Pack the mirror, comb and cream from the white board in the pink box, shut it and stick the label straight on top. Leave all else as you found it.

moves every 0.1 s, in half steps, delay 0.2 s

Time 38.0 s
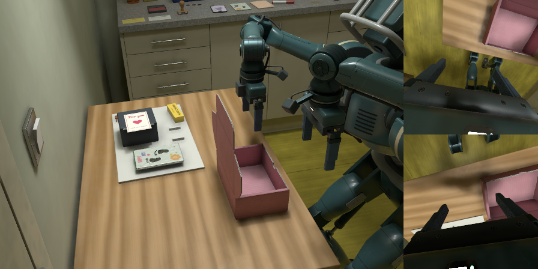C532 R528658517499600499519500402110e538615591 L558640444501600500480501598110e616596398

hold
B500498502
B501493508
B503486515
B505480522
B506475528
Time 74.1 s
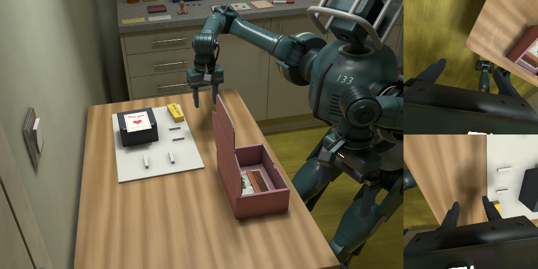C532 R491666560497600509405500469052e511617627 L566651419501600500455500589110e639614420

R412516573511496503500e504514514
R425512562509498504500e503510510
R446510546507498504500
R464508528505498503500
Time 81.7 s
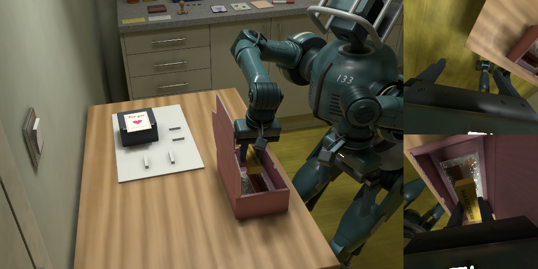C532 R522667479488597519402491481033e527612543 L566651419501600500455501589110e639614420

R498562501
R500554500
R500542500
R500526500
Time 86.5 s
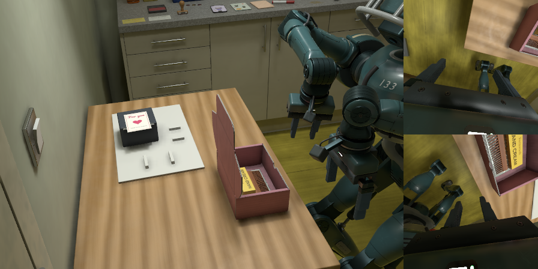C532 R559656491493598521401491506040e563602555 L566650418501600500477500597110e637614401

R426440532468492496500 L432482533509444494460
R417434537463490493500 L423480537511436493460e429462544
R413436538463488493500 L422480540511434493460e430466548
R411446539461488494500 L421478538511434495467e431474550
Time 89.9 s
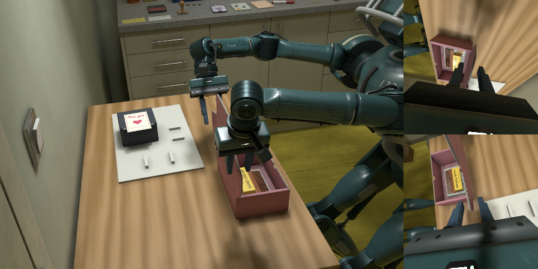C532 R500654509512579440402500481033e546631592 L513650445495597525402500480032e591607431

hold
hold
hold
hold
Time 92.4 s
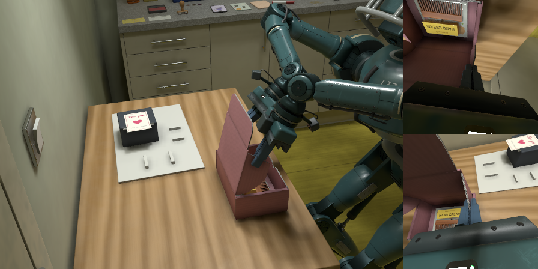C532 R517657502423560479473498596002e554606586 L524653452451587492511497401002e614599416

R515524500493506535500 L522522504497494536500e520538468
R514524505496498538500 L521524503491504536500e520542468
R512524505500494537500 L521524501489508534500e516546469
R508520506503492532500 L518522499487510528500e511550472
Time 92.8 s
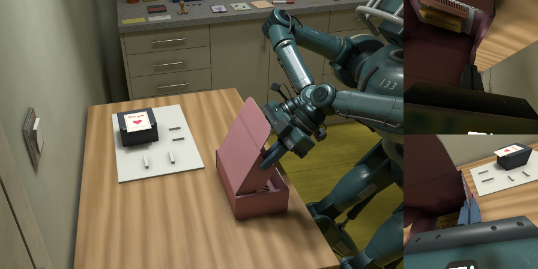C532 R520662502409538485485503599002e553608575 L529656454431571484524502403002e619605410

R505516505504492524500 L512518499489508520500e507540479
R503510503502494516500 L506512500493504512500
R502504501502498508500 L502506499498502507500
hold
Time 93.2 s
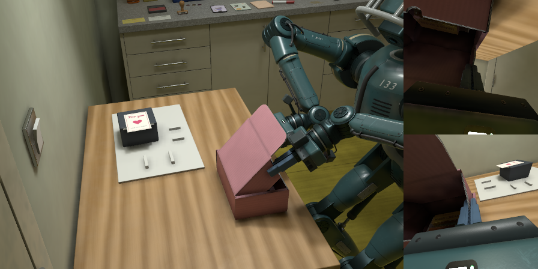C532 R522666503403516479479498598002e553611568 L533661455416553484517498402002e622614404

L499502498
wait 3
R498500501
R496500501
hold
R499500502
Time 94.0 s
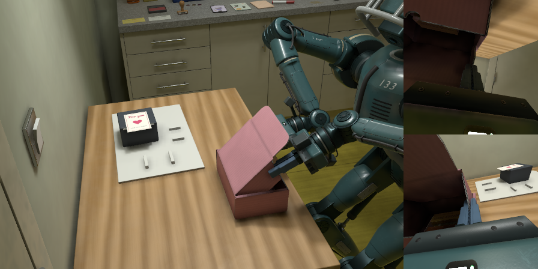C532 R523667503403512478478497597002e553612567 L533661455415550485516497401002e622616404

hold
hold
L499502498499500498514
hold
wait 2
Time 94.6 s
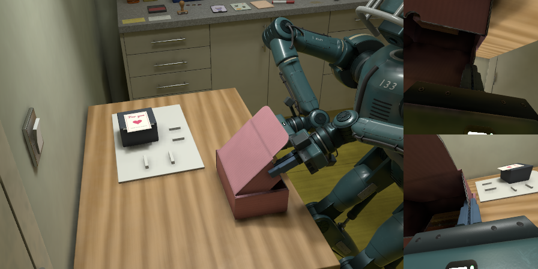C532 R522667503403513478478497597002e553612567 L533662455415550485516497401003e622616404

L506494500
L518488504
L526484505
L528484505
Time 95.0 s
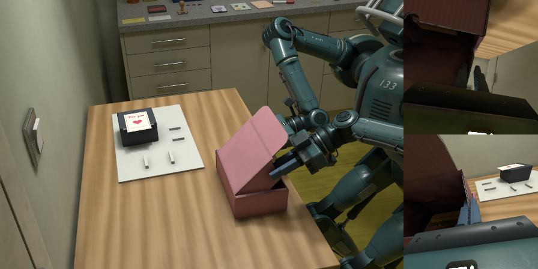C532 R522667503403513478478497597002e553612568 L533661455415551484516497401016e623616403

L522488498
L513494486
L507496473
L507492459504498499500
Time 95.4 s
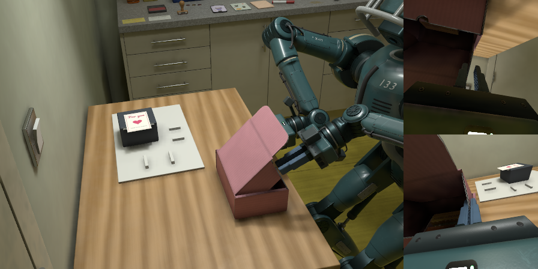C532 R522667503403513478478497597002e553612568 L539658455415550484516497401016e627616402

L505480451511492495500
L503466456520488488500
L496448468529482484500
L489430482538476479500
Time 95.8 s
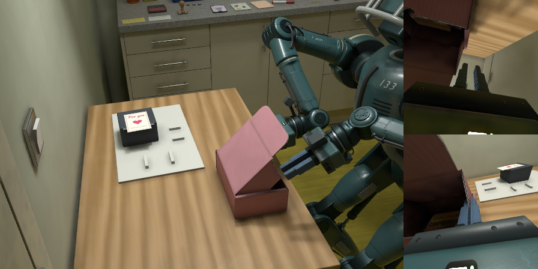C532 R522667503403513478478497597002e553612568 L541656447416552484519501402016e635621399

L486418493545472473500
L484414500548470472500
L483418507548470472500
L484428517548472472500
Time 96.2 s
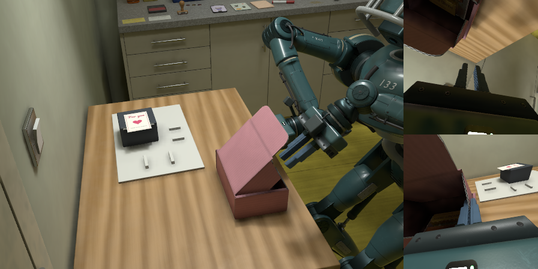C532 R522667503403513478478497597002e553612568 L538642442428568487537522410016e635615401

L485444535549472474540
L484466554551470474540
L484486573548470472538
R500500500501500502500 L485500591548470472500e454476537
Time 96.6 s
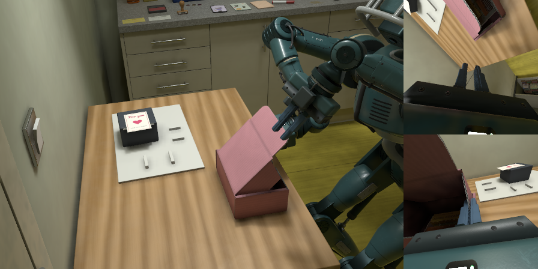C532 R522667503403513478478497597002e553612568 L535626446445584501562542433020e626605408

L486510601549470474500e456482535
L486512601549470474500
L486510595545474475500
L487508582540476479500
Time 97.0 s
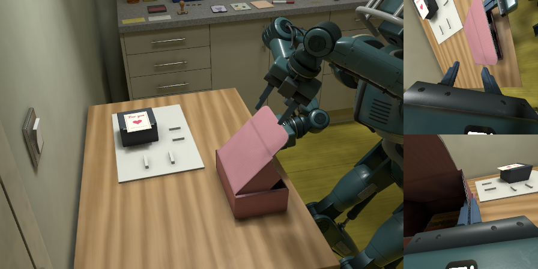C532 R522667503403513478478497597002e553612568 L531625465460589523583545467056e615599416

L491506565531482483500
L495504543520488488500
L496500524511494495500
L498500509506498498500
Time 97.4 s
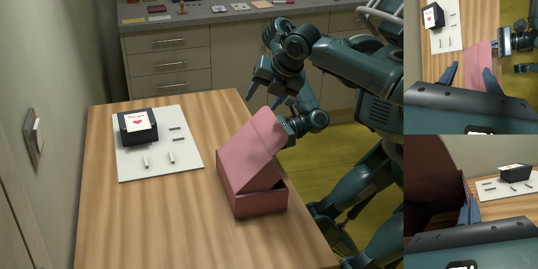C532 R522667503403513478478497597002e553612568 L529627483469585542593536496058e607600420

hold
hold
hold
L499506498
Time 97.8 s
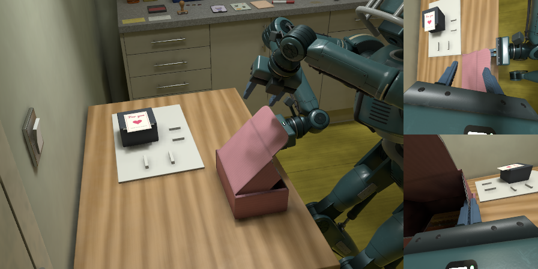C532 R522667503403513478478497597002e553612568 L528627486470584546594534500058e606600421

L499516498
L498528501
L498536501
L502540501
L507540502
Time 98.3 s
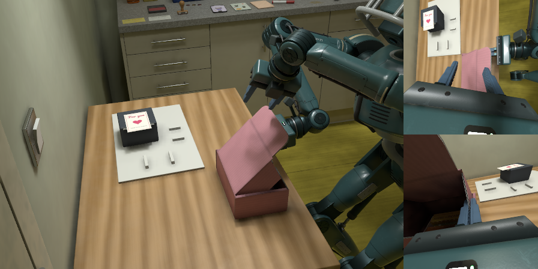C532 R522667503403513478478497597002e553612568 L528630486469584545594534500058e606601420

L513536503
L517534502
L517538502
L513542501
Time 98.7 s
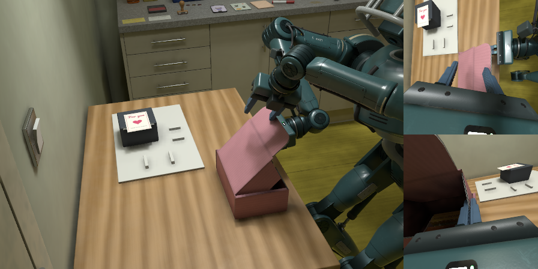C532 R522667503403513478478497597002e553612568 L529638487469584546594534500058e607604418

L506544500e505504495
L500542500e501504496
L493538498
L487536497
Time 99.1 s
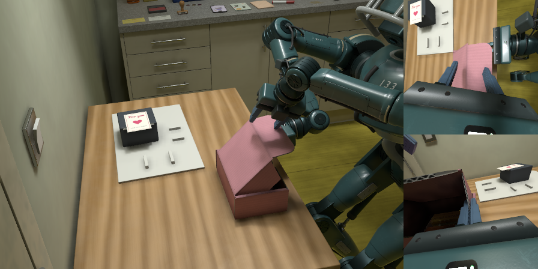C532 R522667503403512478478497597002e553612567 L533646487470584546594534500058e608606415

L484532496
L484524496
L493510498
L502498499
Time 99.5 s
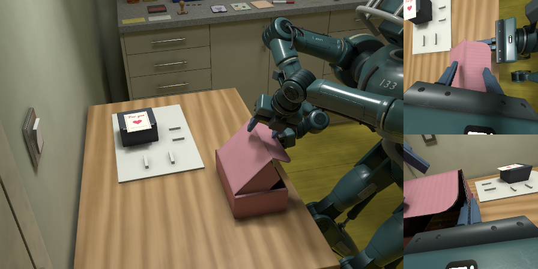C532 R522667503403512479478497598002e553612567 L531653487470584546594534500059e607608415

L506488500
L511484501
L509484502
R500500500500500500514 L504490501
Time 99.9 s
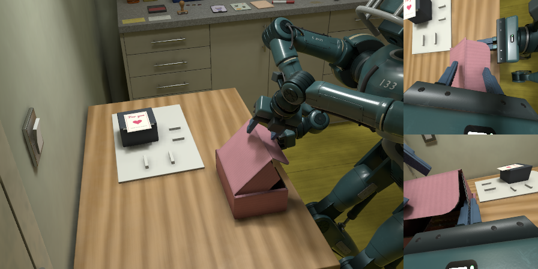C532 R522667503403512479478497598002e553612567 L531652487470584546594534500058e607608415

L502494499
hold
L500500500
R500500500
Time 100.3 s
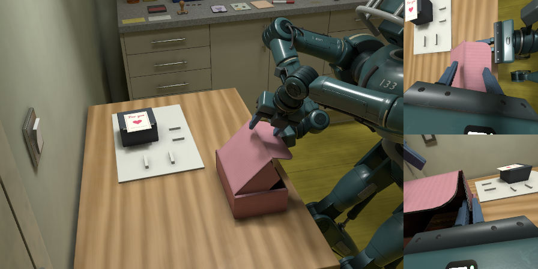C532 R522667503403512479478497598013e553612567 L532650487470584546594534500058e608607415

R509498502
R520498505
R533496506e512484484
R541494507e522472473
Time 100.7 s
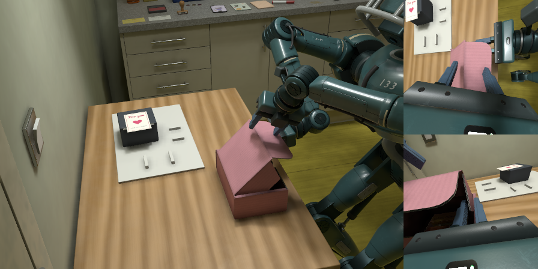C532 R523667503403512479478497598016e553612567 L532650487470584546594534500058e608607415

R537496507e520474476
R523498508e516480483
R508498514e513482494
R500500525e508482508
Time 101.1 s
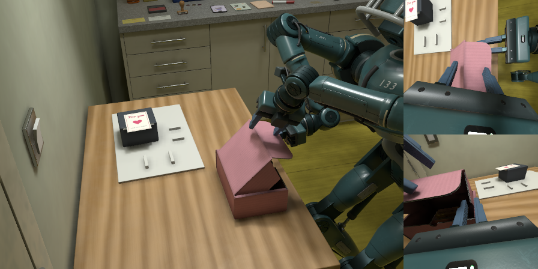C532 R531666505403512478478497597016e556607563 L532650487470584546594534500058e608607415

R494502539497504495500e500486529
R489500551490510486500e491490550
R488502557483516476500e486494570
R490504556479522466500e486498580
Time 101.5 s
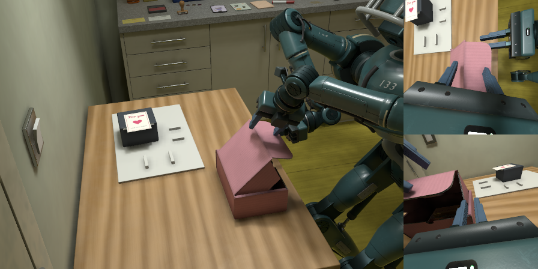C532 R531666510403514479479498598016e558604565 L532650487470584546594534500058e608607415

R493504550472528458500e490504586
R496504540469532453500e487520589
R497504534468532451500
R492504525468532451540
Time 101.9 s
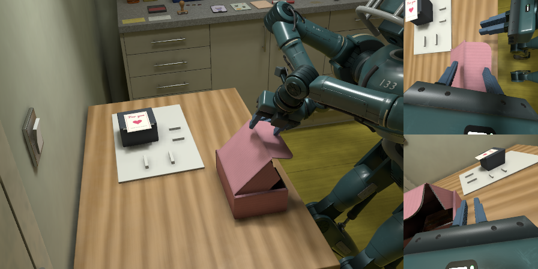C532 R529666522407534491497518598016e555603582 L532650487470584546594534500058e608607415

R491506511469532453540
R487506497469532453540
R484506486466532451540
R483504476466532451540
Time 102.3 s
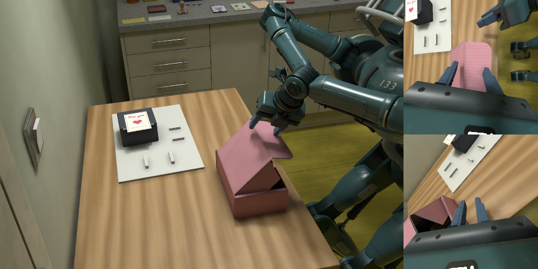C532 R528667527424565499530536588026e553609597 L532650487470584546594534500058e608607415

R484504471469532453540
R482502472469532453532
R482502472466532451500
R483500469466532451500
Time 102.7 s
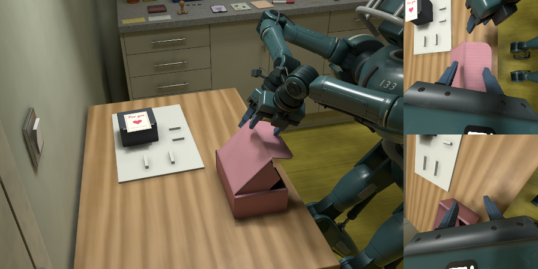C532 R525668523452588495563538567062e551615600 L532650487470584546594534500058e608607415

R483498467467532453500
R483498469469530454500
R484498471472528458500
R487496475476524463500
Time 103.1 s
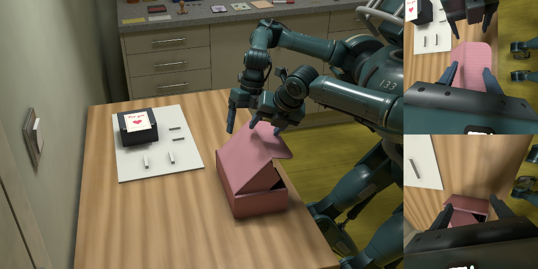C532 R521667516484597479588523540085e549623599 L532650487470584546594534500058e608607415

R491496482481518474500
R493498489488512485500
R497500495
hold
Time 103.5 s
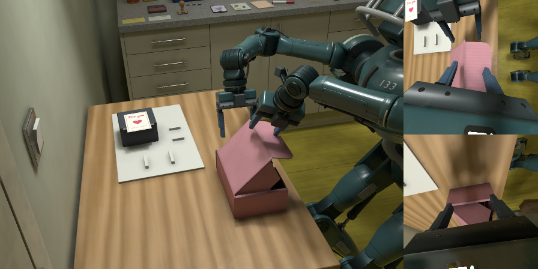C532 R518666511506592462598503521085e547629598 L532650487470584546594534500058e608607415

R500500500500500500500
hold
hold
R499504496
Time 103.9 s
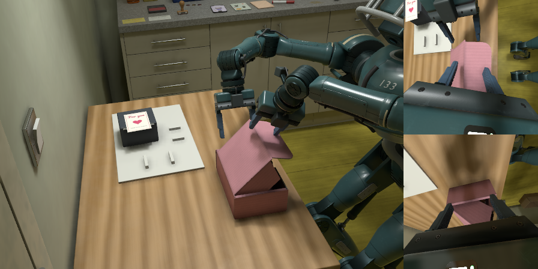C532 R517666510507591460598500519085e547630598 L532650487470584546594534500058e608607415

R499508490
R500514484
R501520479500502500500
R501524481
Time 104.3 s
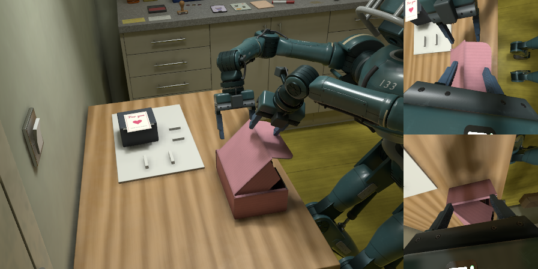C532 R517667509508591460598500519085e547630597 L532650487470584546594534500058e608607415

R501522487
R500520494
R499518498 L500502500
R500514500 L498506501
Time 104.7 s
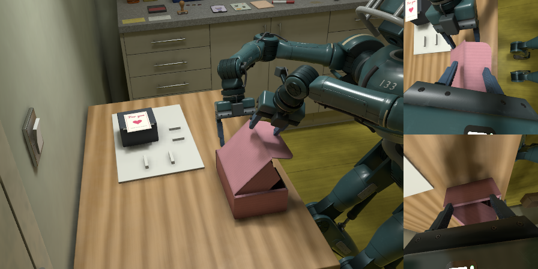C532 R517672506507591460598500518085e546632594 L532650487470584546594534500058e608607415

R501516502 L498514499
R501518502 L495522497
L491530496
L488534495
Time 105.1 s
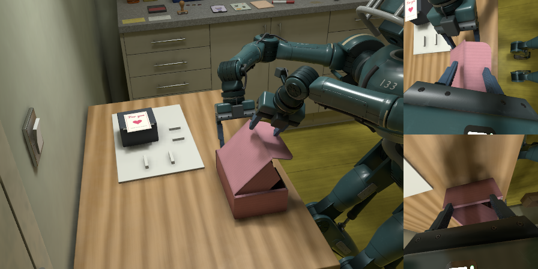C532 R517673505507591459598500518085e546633594 L533651487470584546594534500058e608608415

L486534495
L484532494
L482528495
L479524493
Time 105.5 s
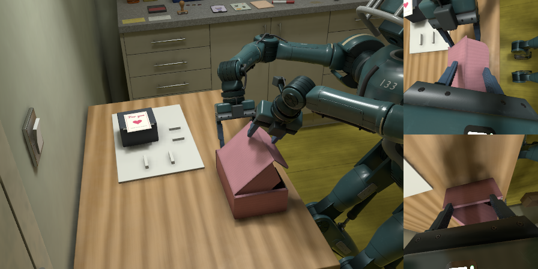C532 R517673505507591459598500518085e546633594 L531657487470584546594534500059e606610414

L480522495
L484522494
L488522495
L493522498
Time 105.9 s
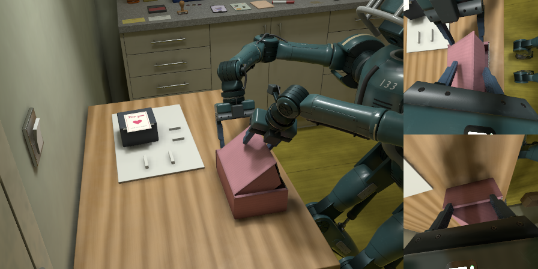C532 R517673505507591459598500518085e546633594 L528662486470584546594534500059e604612415

L498520501
L500518500
R500518500 L500518500500500500497
L500518500
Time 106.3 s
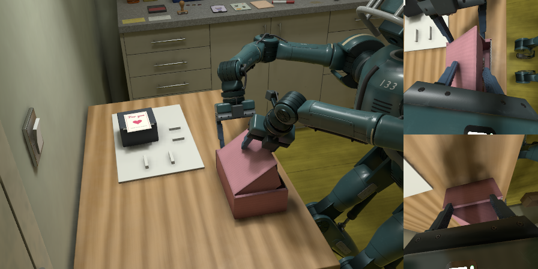C532 R517673505507591459598500518085e546633594 L528665486470584546594534500059e603614414

L500514500499500498496
hold
hold
hold
